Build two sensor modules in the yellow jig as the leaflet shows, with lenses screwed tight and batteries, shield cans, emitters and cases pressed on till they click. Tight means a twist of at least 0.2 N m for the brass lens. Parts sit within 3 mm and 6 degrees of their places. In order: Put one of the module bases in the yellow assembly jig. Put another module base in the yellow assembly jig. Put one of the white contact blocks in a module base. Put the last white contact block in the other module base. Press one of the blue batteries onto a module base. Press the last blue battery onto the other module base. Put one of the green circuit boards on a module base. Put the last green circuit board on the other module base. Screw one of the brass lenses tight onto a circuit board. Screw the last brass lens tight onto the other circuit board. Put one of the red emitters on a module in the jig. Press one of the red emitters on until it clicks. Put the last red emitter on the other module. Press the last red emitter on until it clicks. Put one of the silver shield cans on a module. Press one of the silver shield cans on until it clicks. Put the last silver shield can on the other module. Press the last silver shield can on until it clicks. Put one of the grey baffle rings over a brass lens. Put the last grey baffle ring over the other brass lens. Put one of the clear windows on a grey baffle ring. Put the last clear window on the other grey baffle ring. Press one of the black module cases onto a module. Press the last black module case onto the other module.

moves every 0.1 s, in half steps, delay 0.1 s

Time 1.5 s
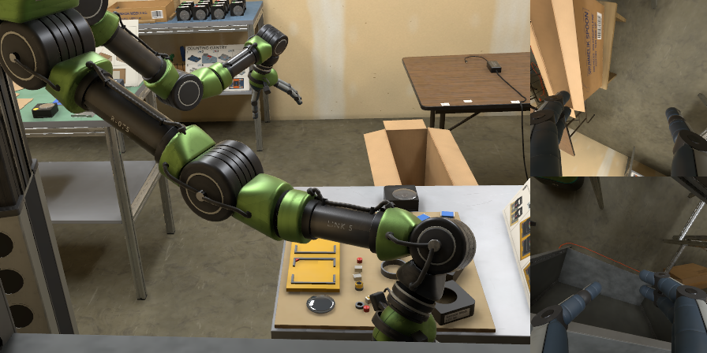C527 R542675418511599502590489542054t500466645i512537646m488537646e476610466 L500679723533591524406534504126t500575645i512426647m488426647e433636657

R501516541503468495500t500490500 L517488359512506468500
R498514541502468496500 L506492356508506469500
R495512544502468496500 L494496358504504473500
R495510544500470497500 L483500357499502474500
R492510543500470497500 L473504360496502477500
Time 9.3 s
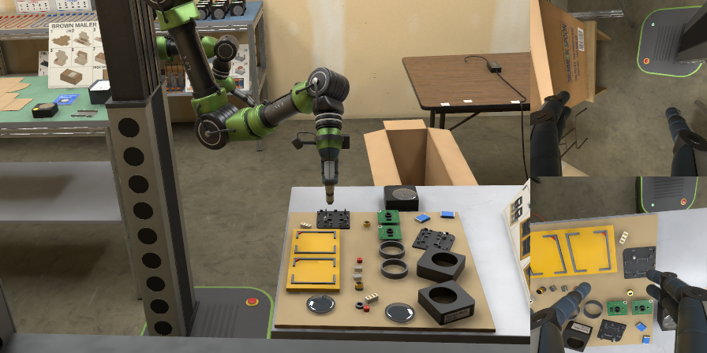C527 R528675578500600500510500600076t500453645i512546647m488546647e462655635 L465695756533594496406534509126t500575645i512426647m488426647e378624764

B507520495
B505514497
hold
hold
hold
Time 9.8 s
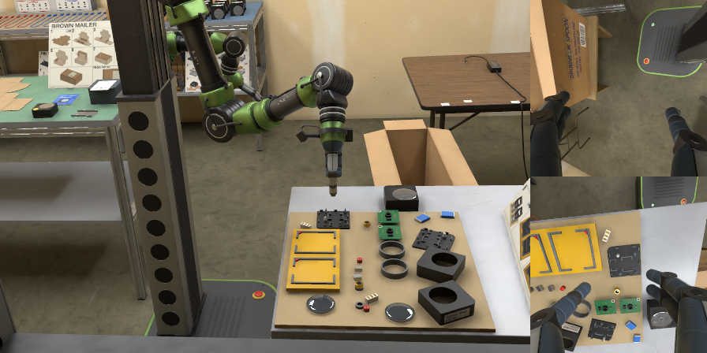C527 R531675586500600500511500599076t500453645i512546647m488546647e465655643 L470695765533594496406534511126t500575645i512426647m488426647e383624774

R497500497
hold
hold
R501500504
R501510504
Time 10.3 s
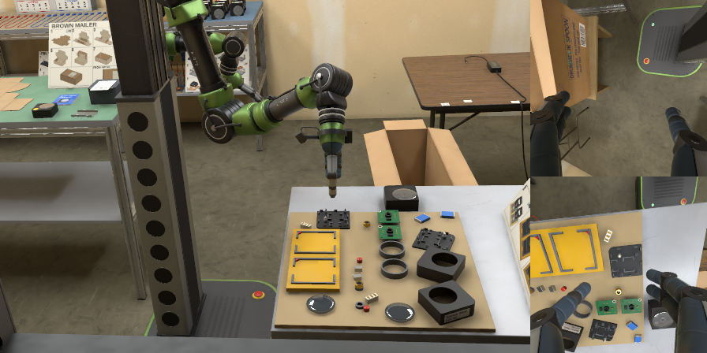C527 R530675585500600500511500599076t500453645i512546647m488546647e465655643 L470695764533594496406534511126t500575645i512426647m488426647e383624774

R500524506
R502546512
R503566516
R507580520
R507582520500498500500
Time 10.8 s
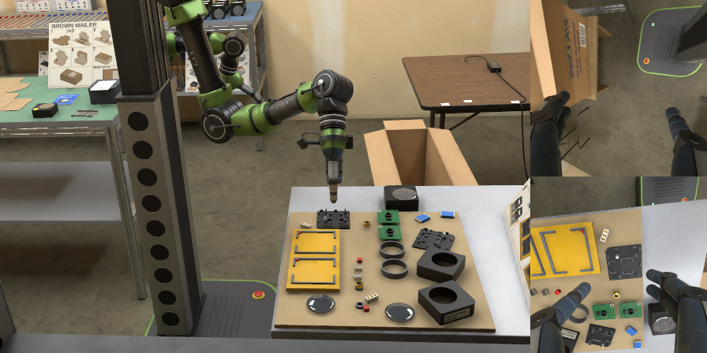C527 R531683587500600500511500599076t500453645i512546647m488546647e462656646 L470695764533594496406534511126t500575645i512426647m488426647e383624774

R506566516
R502546512
R500526506
R500514503
hold
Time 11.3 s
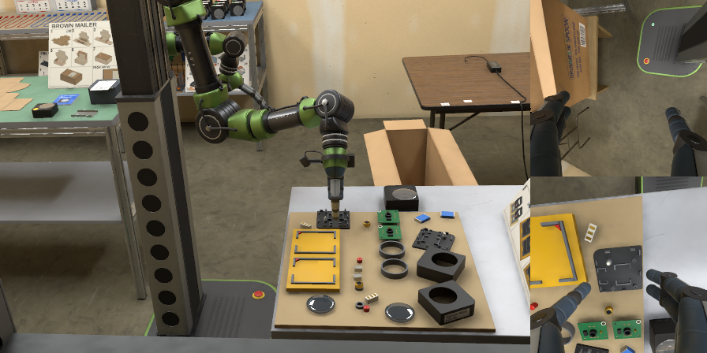C527 R532694589500600500510500599076t500453645i512546647m488546647e460657647 L470695764533594496406534511126t500575645i512426647m488426647e383624774

hold
hold
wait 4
R498506501
R500514503
R500524503
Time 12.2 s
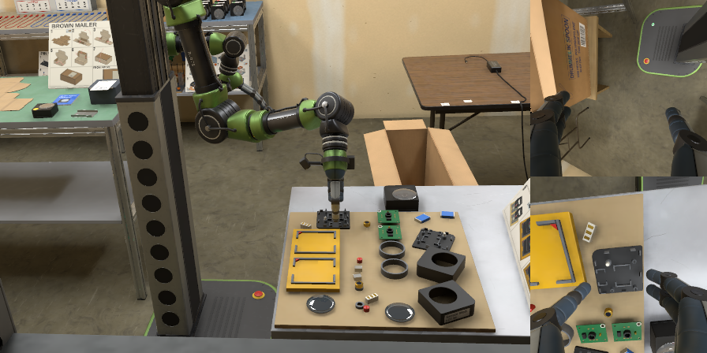C527 R532695590500600500510500599076t500453645i512546647m488546647e460657647 L470695764533594496406534511126t500575645i512426647m488426647e383624774

R500528503
R498528501
R498524501
R498518501
R498512501
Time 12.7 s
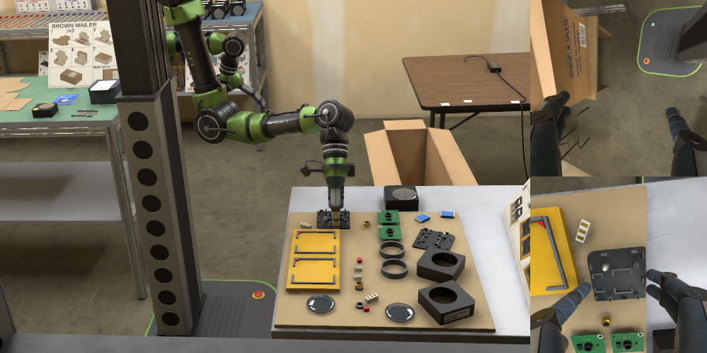C527 R532700590500600500510500599076t500453645i512546647m488546647e459657648 L470695764533594496406534511126t500575645i512426647m488426647e383624774

hold
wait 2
Rt500505500i500495500m500495500
hold
Rt500505500
Rt500504500
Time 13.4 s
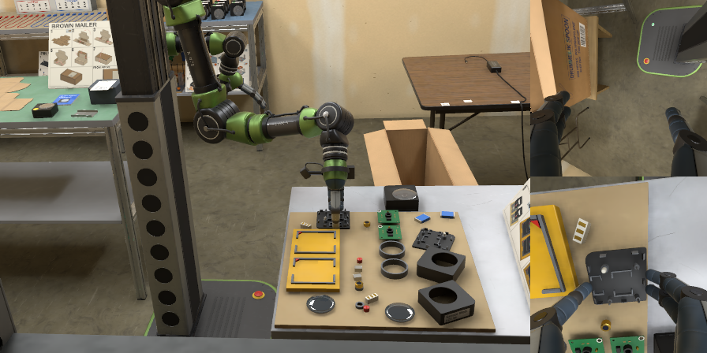C527 R532701590500600500510500599072t500455645i512544647m488544647e459657648 L470695764533594496406534511126t500575645i512426647m488426647e383624774

Rt500507500i500494500m500494500
Rt500508500i500493500m500493500
Rt500509499i500492499m500492499
Rt500509499i500491499m500491499
Rt500510498i500491499m500491499
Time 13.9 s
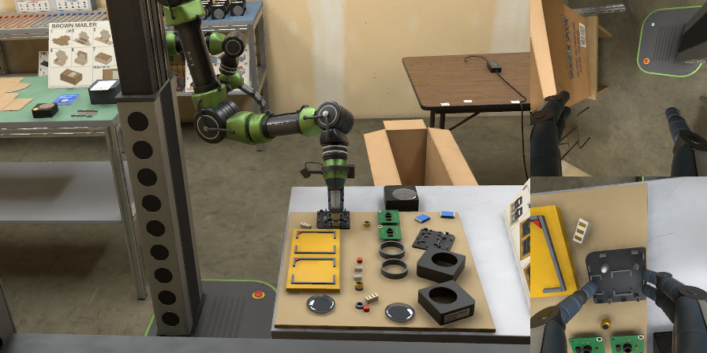C527 R532701590500600500510500599061t500461645i512539646m488539646e459657648 L470695764533594496406534511126t500575645i512426647m488426647e383624774

Rt500511498
Rt500512498i500490499m500490499
Ri500489499m500489499
Rt500513498
Rt500514498i500488499m500488499
Rt500515497i500487498m500487498
Rt500516497i500486498m500486498
hold
R497500500t500518497i500485498m500485498
R497494500
R496480493499506498500t500520496i500483498m500483498
R494462481499514498500
R489448462500530500500t500522495i500482497m500482497
R482444439500548500500
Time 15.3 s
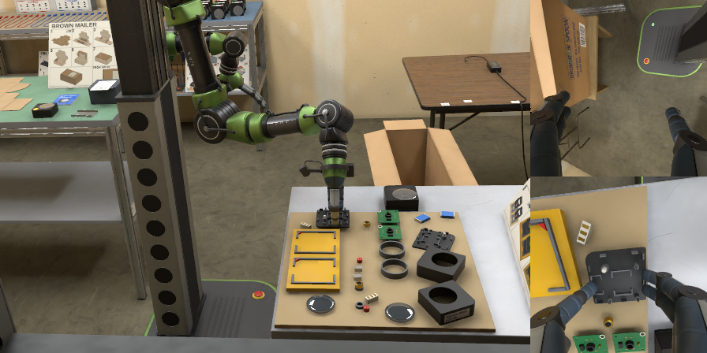C527 R532699589500600500513500599061t500462645i512539647m488539647e459657648 L470695764533594496406534511126t500575645i512426647m488426647e383624774

R475450419500562500500
R471464404500574500500
R469476395500580500500
R468486391500584500500
R465490388497584500500
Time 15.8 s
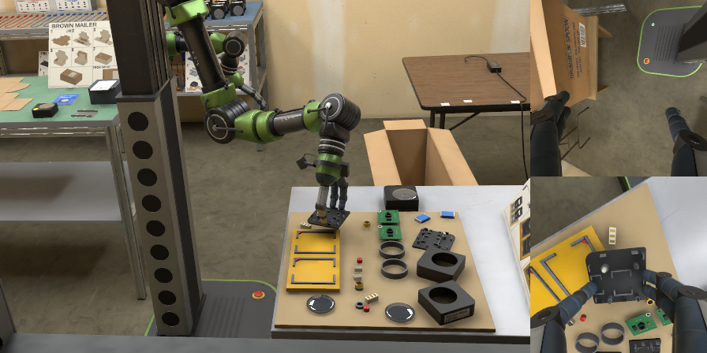C527 R527690572501600500556499583061t500462645i512539647m488539647e470652635 L470695764533594496406534511126t500575645i512426647m488426647e383624774

R464490384492580494500
R461490381487578488500
R460490379482574482500
R462496385484574482500
R464502394491574487500
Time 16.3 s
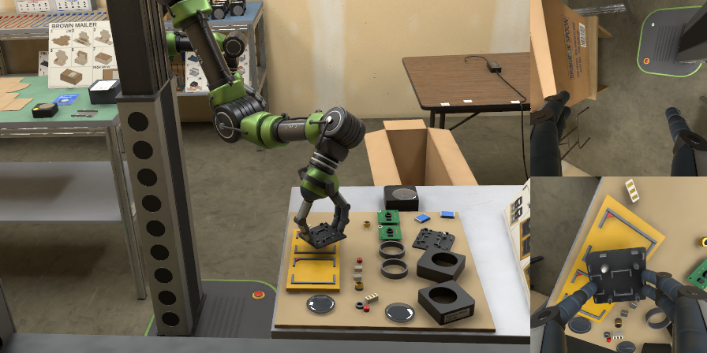C527 R520689548506599492591497542061t500462645i512539647m488539647e475646621 L470695764533594496406534511126t500575645i512426647m488426647e383624774

R472510411503572495500
R479518429515566503500
R485520452521554509500
R491518471519538510500
R494510487513524510500
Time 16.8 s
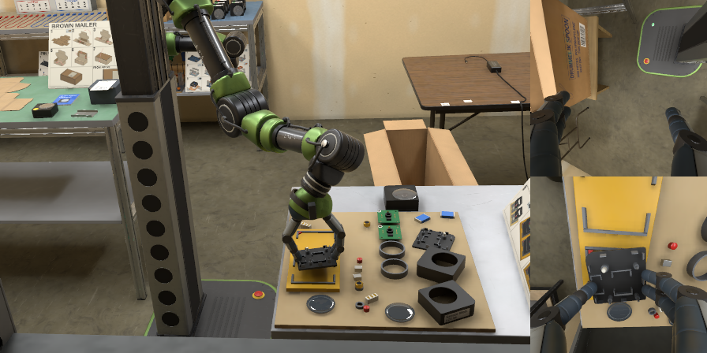C527 R516692533505600493600495501061t500462645i512539647m488539647e480636607 L470695764533594496406534511126t500575645i512426647m488426647e383624774

R496504498508514506500
R496500501
R497498503503502500500
R498498501
hold
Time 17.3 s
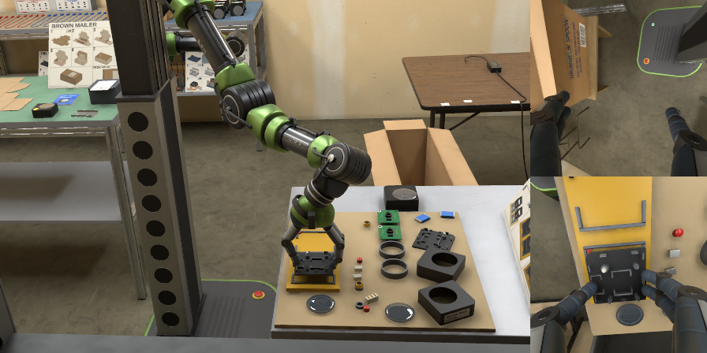C527 R515693531500600500600500490061t500462645i512539647m488539647e483629600 L470695764533594496406534511126t500575645i512426647m488426647e383624774

hold
hold
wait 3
R498502504500502500500
R497508505
R497512505
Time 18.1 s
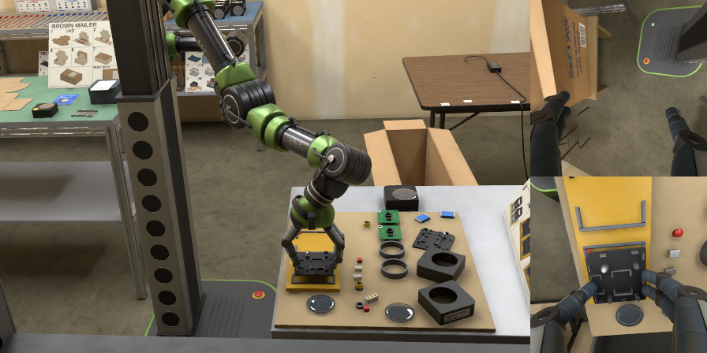C527 R515694531500600500599500490061t500462645i512539647m488539647e483628600 L470695764533594496406534511126t500575645i512426647m488426647e383624774

R495514504
R497512503
R497510503
R498508501
R498506501
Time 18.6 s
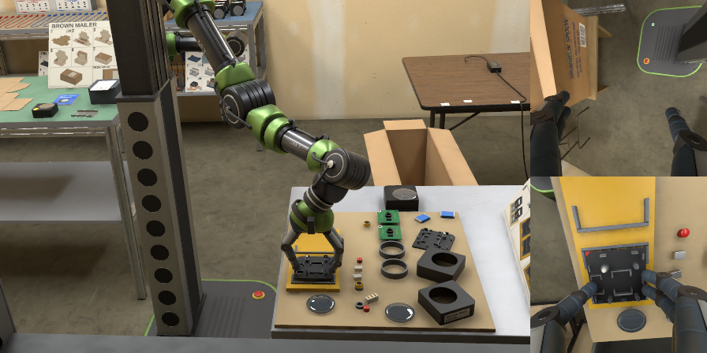C527 R515696531500600500599500489061t500462645i512539647m488539647e483628600 L470695764533594496406534511126t500575645i512426647m488426647e383624774

R498504501
hold
hold
R500498503
hold
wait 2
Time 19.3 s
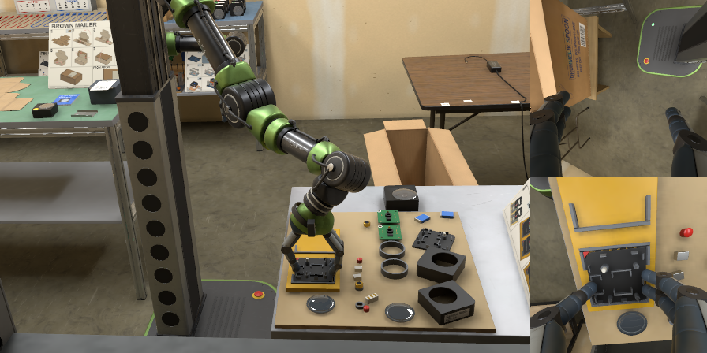C527 R515698531500600500599500489061t500462645i512539647m488539647e483628599 L470695764533594496406534511126t500575645i512426647m488426647e383624774

hold
Rt500515497i500487498m500487498
Rt500503500i500497500m500497500
Rt500494501i500504500m500504500
Rt500492501i500506500m500505500
Rt500492500m500506500
Rt500496500i500503500
Rt500499500
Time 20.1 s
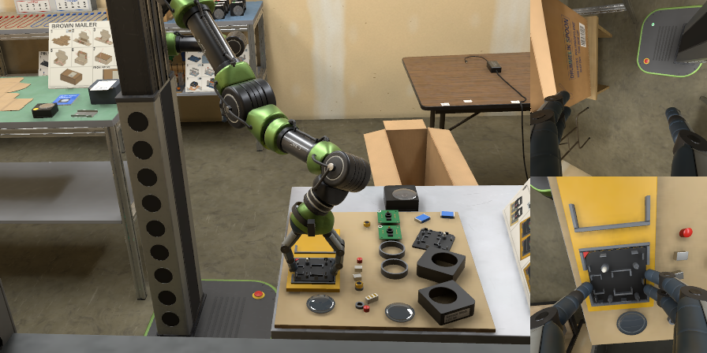C527 R515697531500600500599500489073t500454646i512545647m488544647e483628599 L470695764533594496406534511126t500575645i512426647m488426647e383624774

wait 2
Rm500499500
R497496503
R498494501
R497488503
R498482501497500500500
R497468503489492493500
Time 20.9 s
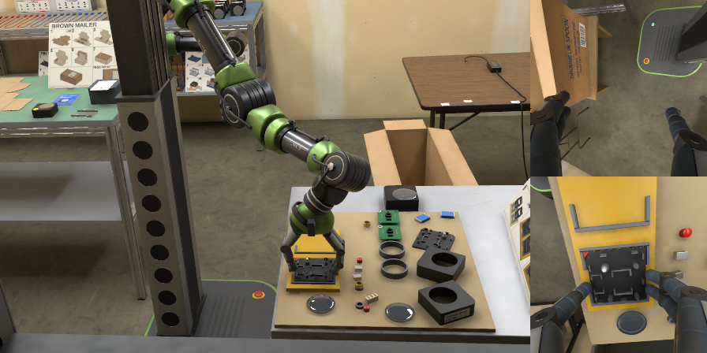C527 R515697531500600500599500489073t500454646i512544647m488544647e483628599 L470695764533594496406534511126t500575645i512426647m488426647e383624774

R498456504478486487500t500499500i500502500m500502500
R499444508472482482500
R502436512468486480500i500501500
R510438515462496474500
R520444517460508466500
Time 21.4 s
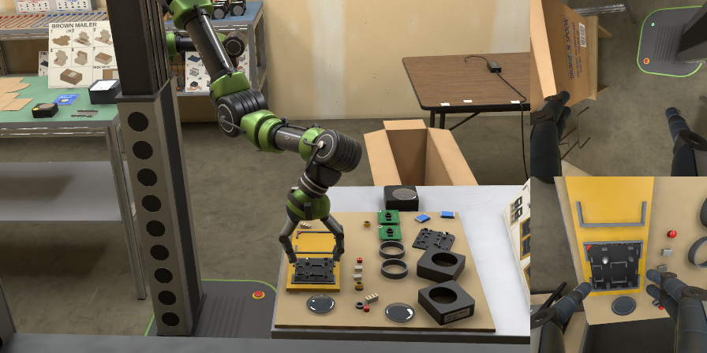C527 R515689531509599487600491498075t500453646i512546647m488546647e478638608 L470695764533594496406534511126t500575645i512426647m488426647e383624774

R528456521461522454500
R535466523465536446500
R538476523473548441500
R538482523484556438500
R537486521495560439500
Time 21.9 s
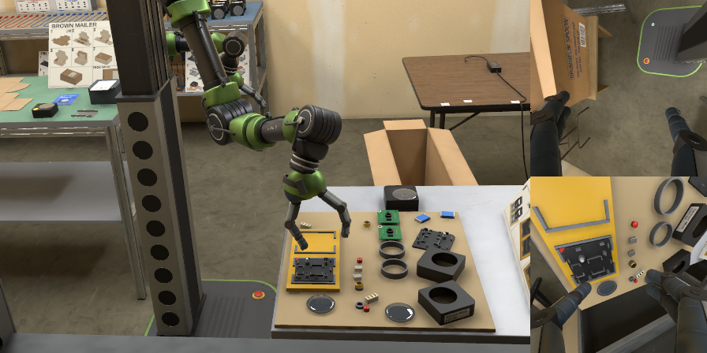C527 R522680534533584458589457486075t500453646i512546647m488546647e469649623 L470695764533594496406534511126t500575645i512426647m488426647e383624774

R535490520506564439500
R536494517516566445500
R534496515524568448500
R534498515531568453500
R536498517536568456500
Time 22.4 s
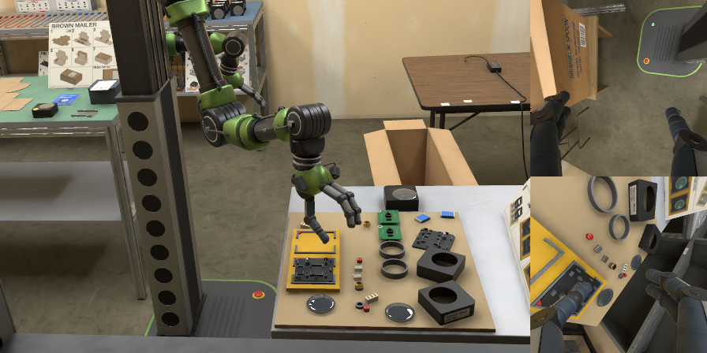C527 R529678537542573445557432454075t500453646i512546647m488546647e466651626 L470695764533594496406534511126t500575645i512426647m488426647e383624774

R536498517540568461500
R537500516545566467500
R537502516550566473500
R540504516556564479500
R543506516558564488500
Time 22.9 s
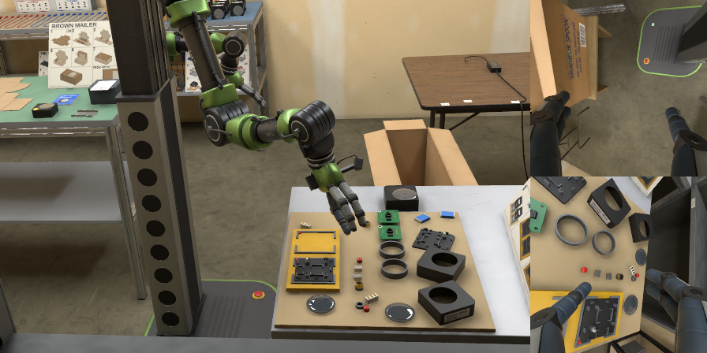C527 R537679540534578448505444418075t500453646i512546647m488546647e470647620 L470695764533594496406534511126t500575645i512426647m488426647e383624774

R547508515561560495500
R551510517563556506500
R553512516565550515500
R550512515560538525500
R543510513554526530500
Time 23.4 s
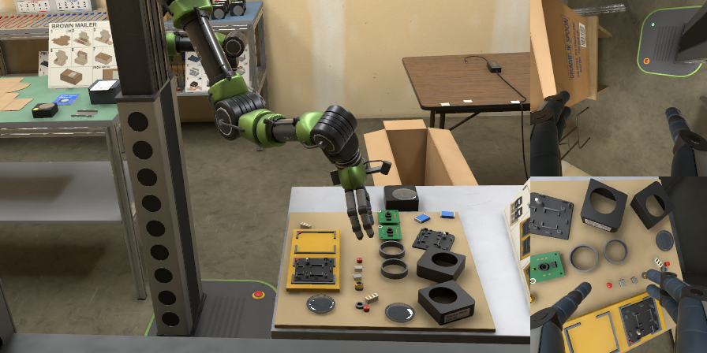C527 R545681543519594471472477407076t500453646i512546647m488546647e478639611 L470695764533594496406534511126t500575645i512426647m488426647e383624774

R540506513547522531500
R541504517534536521500
R546502524519556510500
R552502527508572503500
R555500527503582500500
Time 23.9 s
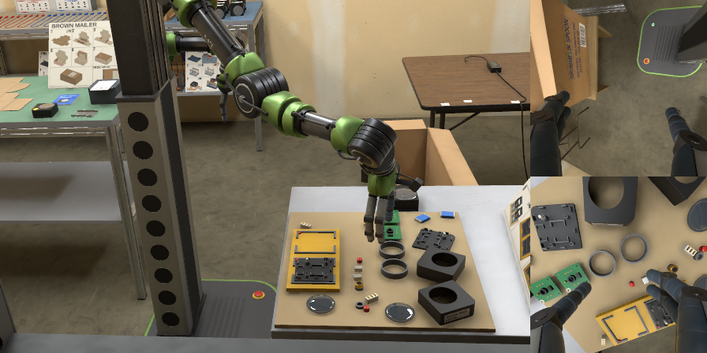C527 R555684546499600499447499415076t500453646i512546647m488546647e491622599 L470695764533594496406534511126t500575645i512426647m488426647e383624774

R557500527500586497500
R560500527500588497500
R562498526500588497500
R562498526499588498500
R559502526499588498500
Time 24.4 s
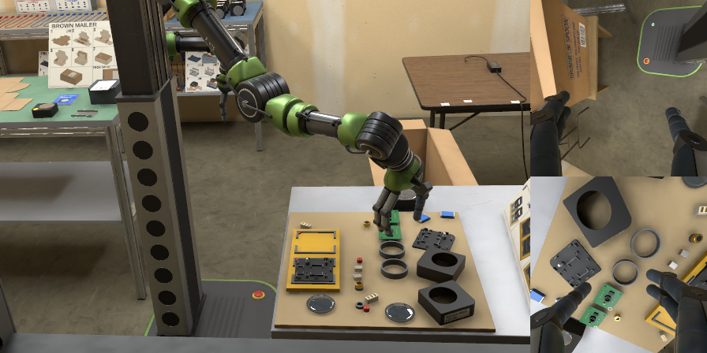C527 R566684551499600500412499453076t500453646i512546647m488546647e491627605 L470695764533594496406534511126t500575645i512426647m488426647e383624774

R560506527499588498500
R560516527497586497500
R559524526497586497500
R555536524497580497500
R551542522499572498500
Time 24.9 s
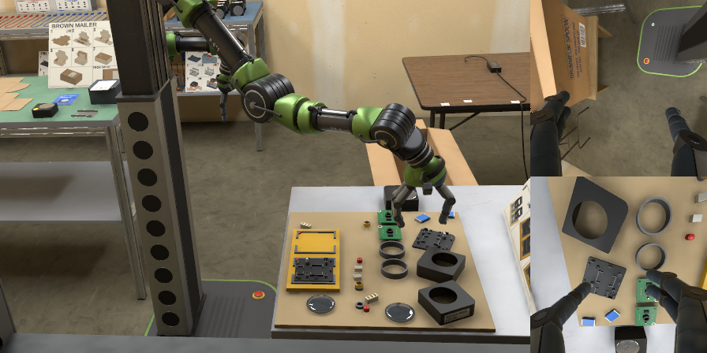C527 R579687556499600500401499516076t500453646i512546647m488546647e496630614 L470695764533594496406534511126t500575645i512426647m488426647e383624774

R538538517499554498500
R523528512499536498500
R512518508499520498500
R504510505
hold
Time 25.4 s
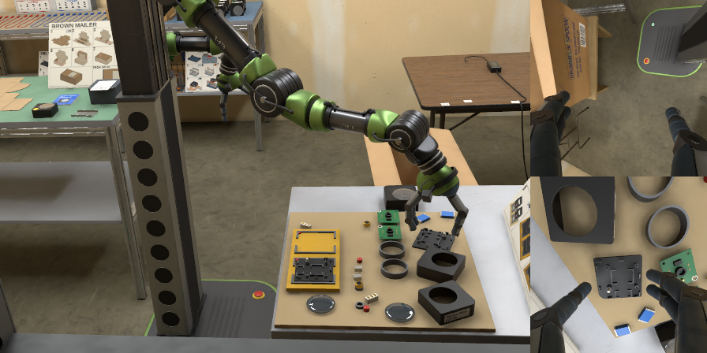C527 R585694558500600500411500546076t500453646i512546647m488546647e500628616 L470695764533594496406534511126t500575645i512426647m488426647e383624774

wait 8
R497496503
hold
hold
hold
R495506504
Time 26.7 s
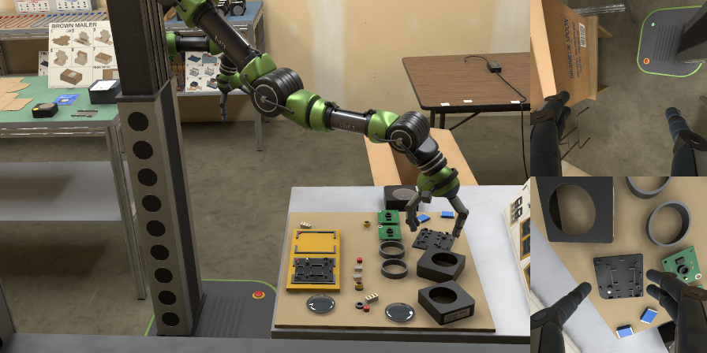C527 R585694558500600500411500546076t500453646i512546647m488546647e500628616 L470695764533594496406534511126t500575645i512426647m488426647e383624774

R495514504
R497522505500502500500
R497524505
R498524504
R497522503
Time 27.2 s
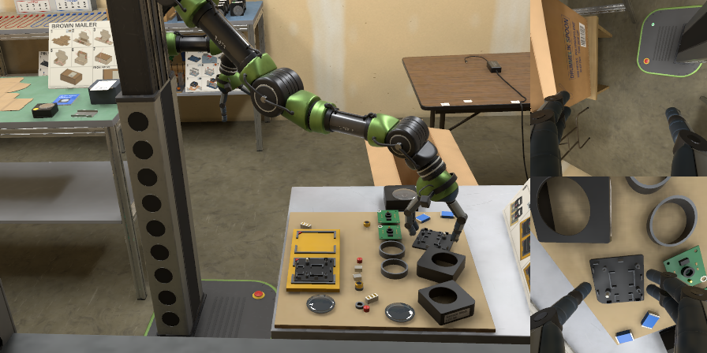C527 R585699559500600500412500547076t500453646i512546647m488546647e500628616 L470695764533594496406534511126t500575645i512426647m488426647e383624774

R498514501
R498508501
hold
hold
hold
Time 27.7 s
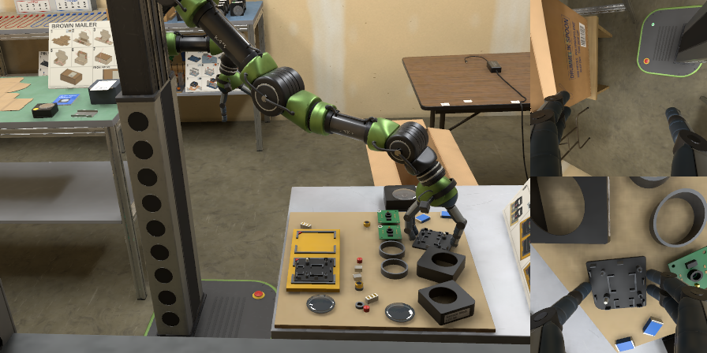C527 R585701559500600500412500547076t500453646i512546647m488546647e500628616 L470695764533594496406534511126t500575645i512426647m488426647e383624774

Rt500503500i500496500m500496500
Rt500504500
Rt500504500i500495500m500495500
Rt500504500i500495500m500495500
R497500503t500505500i500495500m500495500
Ri500495500m500495500
Rt500505500i500495500m500495500
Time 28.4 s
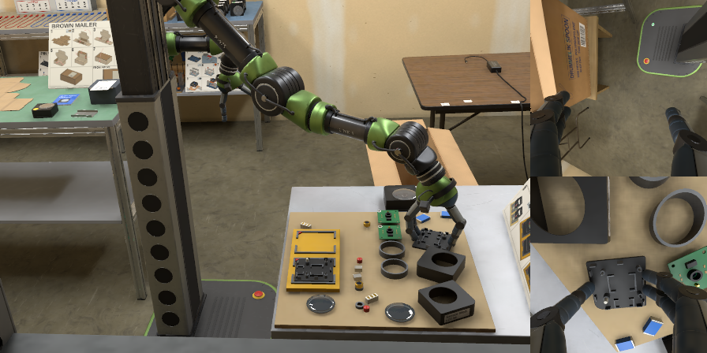C527 R585701559500600500412500547063t500459646i512540647m488540647e500628616 L470695764533594496406534511126t500575645i512426647m488426647e383624774

R498500501t500505500i500495500m500495500
Rt500505500i500499500m500499500
Rt500508498i500494499m500494499
Rt500516496i500487498m500487498
Rt500523494i500481497m500481497
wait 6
R497484503
R497466503
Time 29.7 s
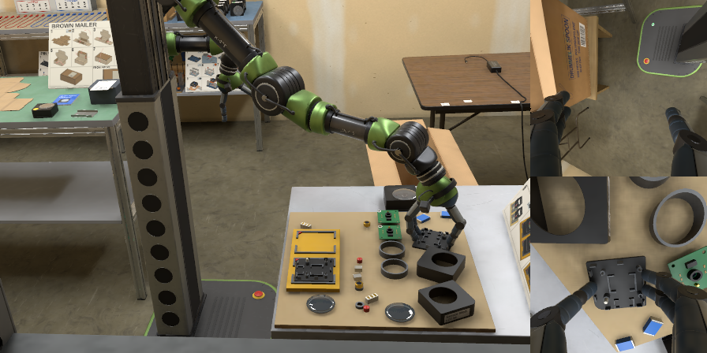C527 R585701559499600500412499547061t500462645i512539647m488539647e500627616 L470695764533594496406534511126t500575645i512426647m488426647e383624774

R498444501
R498430501
R497432503
R497440503
R497460503
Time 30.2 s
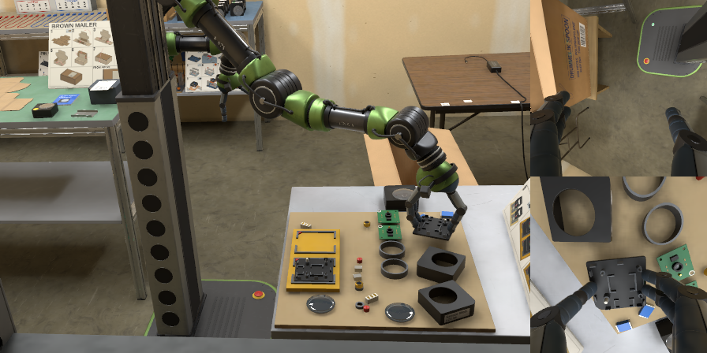C527 R585689559500600500412500547061t500462645i512539647m488540647e499630617 L470695764533594496406534511126t500575645i512426647m488426647e383624774

hold
R498490501
hold
hold
hold
B499499500
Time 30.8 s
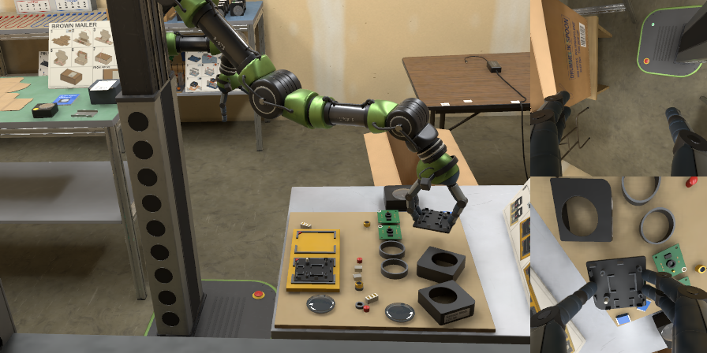C527 R585687559500600500412500547061t500462645i512539647m488540647e499630617 L470695764533594496406534511126t500575645i512426647m488426647e383624774

B492497500
B480492500
B466487500
B454482500
B446479500
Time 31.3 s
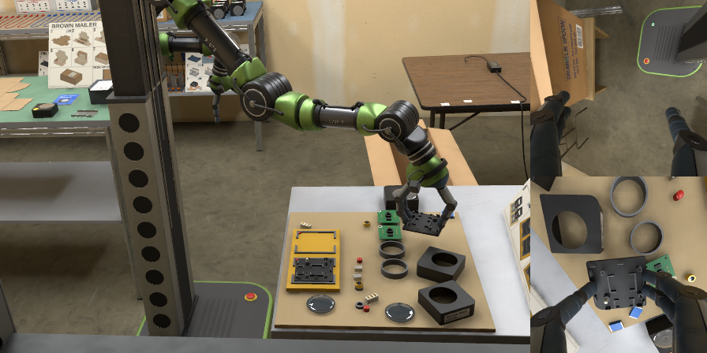C527 R576687557499600500412499547061t500462645i512539647m488540647e491630615 L461696762533594496406533511126t500575645i512426647m488426647e375623772

B444478501
B447479501
B455482500
B466486500
B480492500
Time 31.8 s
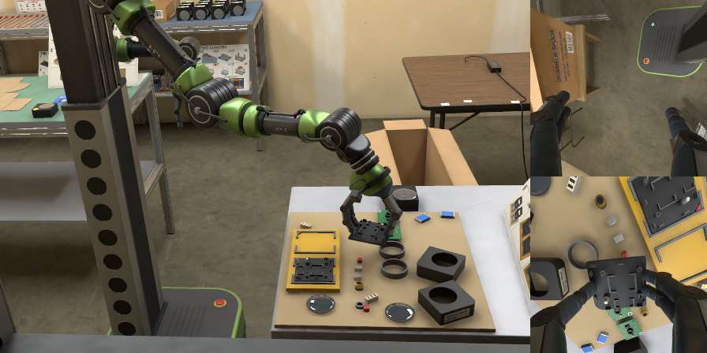C527 R546686548500600500412500547061t500462645i512539647m488540647e463629607 L430695754534594496407534511126t500575645i512426647m488426647e347624765

hold
hold
hold
hold
hold
